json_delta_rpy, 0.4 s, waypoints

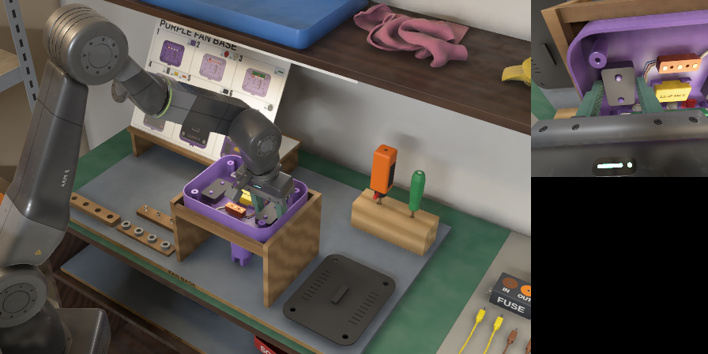R 345 -454 972, 17 -12 -98, 56 83 0, 46. Camera -757 -458 1908, 79 1 -61, 1 -100 -1

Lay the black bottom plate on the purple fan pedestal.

{"arm": {"position": {"x": -1.4, "y": -2.1, "z": 43.9}}}
